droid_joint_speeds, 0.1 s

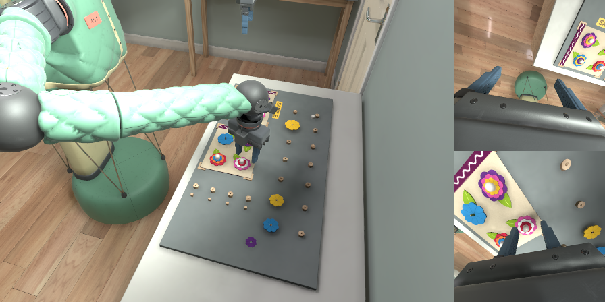R joints 105 58 -115 104 -86 75 -20, 766 -370 60, 0 0 -100, 90 -43 0, 45. L joints 94 49 -84 118 -84 96 -110, 668 176 208, 0 0 -100, 0 -100 0, 110. Torso joints 581. Camera 838 -1006 739, -14 68 -72, 98 21 0

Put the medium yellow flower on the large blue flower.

[-0.09, -0.03, 0.06, -0.47, 0.08, 0.03, -0.43, 0.59, 0.00, 0.00, 0.00, 0.00, 0.00, 0.00, 0.00, 0.00, 0.002]
